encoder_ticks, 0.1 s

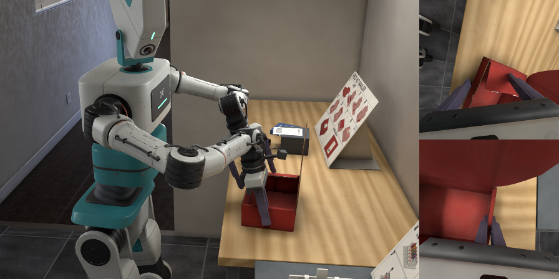R joints 83 34 -93 105 69 -81 -106, 493 -126 30, 25 -1 -97, -2 -100 1, 9. L joints 70 22 -74 115 55 -105 24, 442 55 78, 34 2 -94, 80 51 31, 110. Torso joints 399. Base. Camera 572 -1452 830, -17 91 -38, 98 19 1
2991,2437,992,3244,2828,1124,842,9,2844,2302,1205,3362,2678,858,2324,110,399,0,0,2048

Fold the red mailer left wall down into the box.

2987,2437,990,3243,2829,1132,834,0,2860,2274,1190,3301,2726,889,2331,110,398,0,0,2048
